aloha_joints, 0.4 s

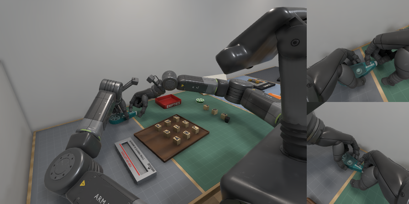R joints 107 29 -81 81 -101 51 -125, 685 -14 32, -4 51 -86, 99 16 5, 31, tips 15 16 124, 16 79 125, 6 44 74, -10 40 66, -22 39 60. L joints 100 19 -64 70 62 -71 47, 716 30 22, -3 -31 -95, -99 11 0, 49, tips 15 -15 124, 24 -79 126, 6 -79 125, -10 -40 66, -21 -39 60. Torso joints 101. Base. Camera 88 328 418, 72 -54 -44, -61 -79 -2
[1.748, 0.333, -1.113, 1.227, 1.084, -1.232, 0.821, 0.51, 0.015, -0.015, 0.124, 0.024, -0.079, 0.126, 0.006, -0.079, 0.125, -0.010, -0.040, 0.066, -0.021, -0.039, 0.060, 1.875, 0.506, -1.410, 1.413, -1.768, 0.886, -2.184, 0.32, 0.015, 0.016, 0.124, 0.016, 0.079, 0.125, 0.006, 0.044, 0.074, -0.010, 0.040, 0.066, -0.022, 0.039, 0.060, 0.101, 0.000, 0.000, 0.000]

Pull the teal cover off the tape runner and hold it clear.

[1.757, 0.330, -1.110, 1.217, 1.087, -1.235, 0.813, 0.51, 0.015, -0.015, 0.124, 0.024, -0.079, 0.126, 0.006, -0.079, 0.125, -0.010, -0.040, 0.066, -0.021, -0.039, 0.060, 1.864, 0.488, -1.423, 1.386, -1.745, 0.913, -2.200, 0.32, 0.015, 0.016, 0.124, 0.011, 0.079, 0.126, 0.006, 0.044, 0.074, -0.010, 0.040, 0.066, -0.021, 0.039, 0.060, 0.100, 0.000, 0.000, 0.000]
